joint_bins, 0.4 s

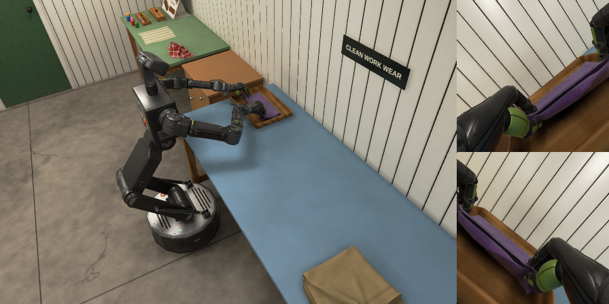R joints 68 26 -88 86 2 -50 85, 657 -50 61, 51 11 -86, 85 12 52, 3, tips 17 32 124, 22 50 126, 2 49 126, -13 47 121, -28 48 109. L joints 54 40 -66 87 11 -34 59, 667 167 59, 50 -13 -86, -84 18 -51, 5, tips 17 -34 125, 22 -54 127, 5 -53 127, -13 -47 121, -27 -49 109. Torso joints 376. Base. Camera -256 -1686 1419, 27 69 -67, 89 -44 -9

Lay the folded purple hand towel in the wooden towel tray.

131 128 126 128 142 127 121 0 128 128 128 128 128 128 128 128 128 128 128 128 128 128 128 134 129 122 127 142 123 121 0 128 128 128 128 128 128 128 128 128 128 128 128 128 128 128 128 128 128 128
